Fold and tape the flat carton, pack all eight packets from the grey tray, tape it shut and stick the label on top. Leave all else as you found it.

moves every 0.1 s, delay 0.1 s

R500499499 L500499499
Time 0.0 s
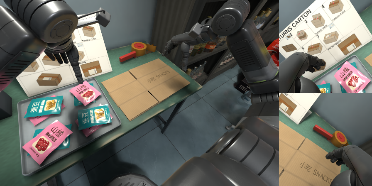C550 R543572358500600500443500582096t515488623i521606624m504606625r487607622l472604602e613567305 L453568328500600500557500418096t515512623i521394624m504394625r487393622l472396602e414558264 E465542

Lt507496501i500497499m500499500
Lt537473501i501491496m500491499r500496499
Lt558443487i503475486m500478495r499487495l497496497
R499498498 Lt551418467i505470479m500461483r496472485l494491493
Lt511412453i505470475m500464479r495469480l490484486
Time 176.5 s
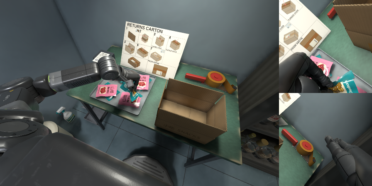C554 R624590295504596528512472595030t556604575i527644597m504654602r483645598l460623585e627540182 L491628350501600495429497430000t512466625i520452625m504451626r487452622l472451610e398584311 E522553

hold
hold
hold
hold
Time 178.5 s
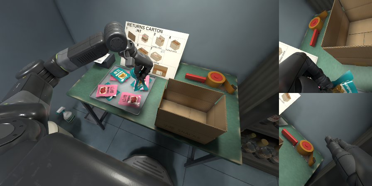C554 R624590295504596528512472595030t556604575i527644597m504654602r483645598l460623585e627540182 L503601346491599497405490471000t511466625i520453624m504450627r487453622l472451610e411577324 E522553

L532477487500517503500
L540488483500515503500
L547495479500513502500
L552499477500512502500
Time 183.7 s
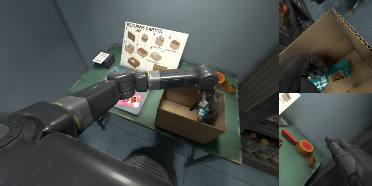C554 R623590296503596528512472595030t556604575i527644597m504654602r483645598l460623585e627540182 L570629316480598508409479535065t515492625i521414626m504410626r487413621l472411609e481586323 E522553

L498442500m500500499e506470510
L494448502500497500500e501473510
L487459505500494499500m499502500e492481510
L479473508500489498500m499503501
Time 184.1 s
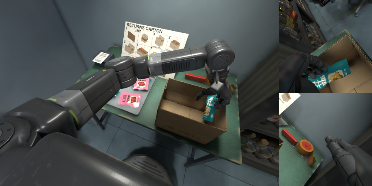C554 R623590296503596528512472595030t556604575i527644597m504654602r483645598l460623585e626540182 L569607317480598507408479532067t515493624i521413626m504409625r487413621l472411609e482575328 E522553

L472484511500485498500
L467494513500482498500m500503500
L465498514500481498500
L465500514500480497500m500502500
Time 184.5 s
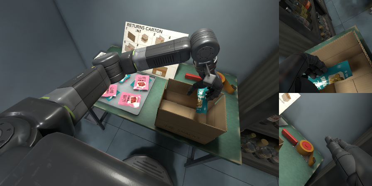C554 R623590296503596528512472595030t556604575i527644597m504654602r483645598l460623585e627540182 L558602322483598503402482511066t515493624i521413626m504412625r487413621l472411609e472574332 E522553

L465501514500480497500
L464500514500480497500
L464500514500480498500
L464500514501481498500
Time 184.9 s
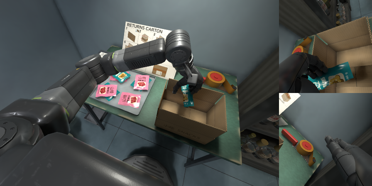C554 R624590296503596528512472595030t556604575i527644597m504654602r483645598l460623585e627540182 L544602327487599499402487483065t515493624i521413626m504413626r487413621l472411609e456578334 E522553

L464500513501481498500
L464499514501480497500m501501500
L464500514500480497500
L464500514500480498500
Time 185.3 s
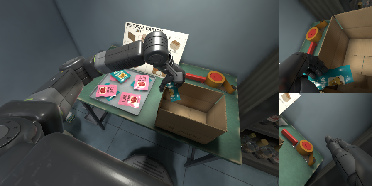C554 R624590296503596528512472595030t556604575i527644597m504654602r483645598l460623585e627540182 L530602333491600497410491456065t515493624i521413626m504414626r487413621l472411609e441580333 E522553

L464500514500480498500m500500499
L465500514500480498500e467497493
L464502514501480498500m499499499
L464505514501481498500m499499500
